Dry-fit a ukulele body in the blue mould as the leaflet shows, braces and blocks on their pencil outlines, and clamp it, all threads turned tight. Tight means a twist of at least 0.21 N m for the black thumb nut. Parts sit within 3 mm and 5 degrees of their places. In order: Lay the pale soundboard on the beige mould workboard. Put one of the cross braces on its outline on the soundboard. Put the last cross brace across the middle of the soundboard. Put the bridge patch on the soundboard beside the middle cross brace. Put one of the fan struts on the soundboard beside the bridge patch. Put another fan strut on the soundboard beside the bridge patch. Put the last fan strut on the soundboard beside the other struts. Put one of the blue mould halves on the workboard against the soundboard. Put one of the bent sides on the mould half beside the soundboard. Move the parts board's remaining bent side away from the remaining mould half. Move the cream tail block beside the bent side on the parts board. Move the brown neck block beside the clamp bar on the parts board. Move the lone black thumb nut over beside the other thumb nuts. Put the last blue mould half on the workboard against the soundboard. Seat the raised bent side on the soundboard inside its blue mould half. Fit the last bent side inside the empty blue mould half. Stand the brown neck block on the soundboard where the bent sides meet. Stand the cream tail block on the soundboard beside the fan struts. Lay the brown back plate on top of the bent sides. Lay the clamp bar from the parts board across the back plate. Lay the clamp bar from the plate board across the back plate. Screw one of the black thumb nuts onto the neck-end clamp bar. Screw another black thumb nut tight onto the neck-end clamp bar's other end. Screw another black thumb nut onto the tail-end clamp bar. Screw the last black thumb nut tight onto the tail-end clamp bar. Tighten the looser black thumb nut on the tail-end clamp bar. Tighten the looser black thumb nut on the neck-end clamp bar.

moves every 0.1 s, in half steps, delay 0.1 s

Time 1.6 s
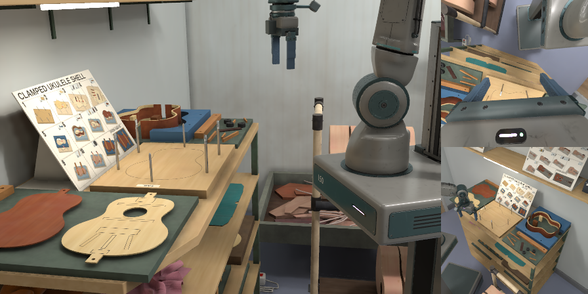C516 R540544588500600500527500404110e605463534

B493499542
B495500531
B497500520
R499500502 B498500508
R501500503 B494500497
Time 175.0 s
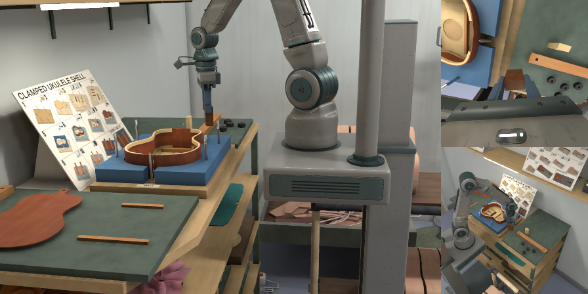C516 R484581643499600500472499596041e537466601

R460446445500432500500
R460462445500434500500
R461478443500434500500
R460490445500434500500
R460496445500434500500
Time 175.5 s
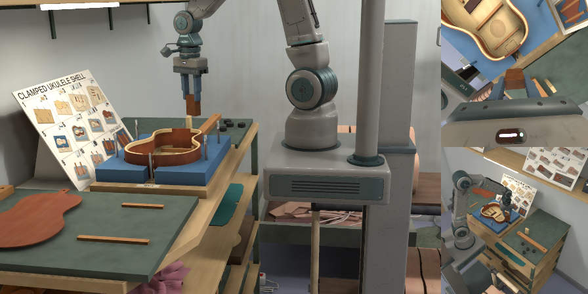C516 R473572628500600501420499560041e539465595

R463500448498438499500
R468502456498448499500
R479516469499464502500
R489530480499478502500
R496534491500488500500
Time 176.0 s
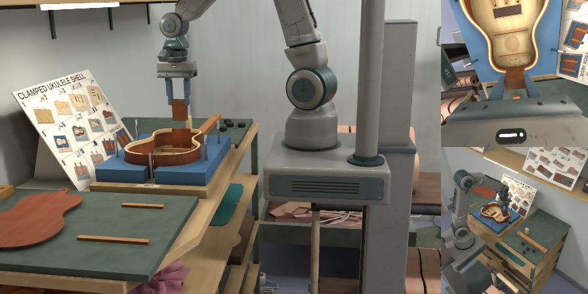C516 R466575617500600500402500521041e534466596

R497530498
R500518500
hold
hold
hold
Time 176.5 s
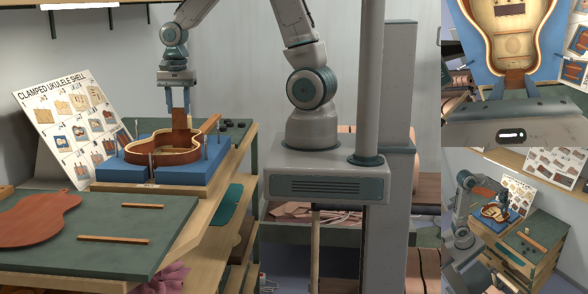C516 R465580617500600500402500519041e532467597

R499502502
R499504502503500499500
R500508500e496502507
R501512498
R502518501
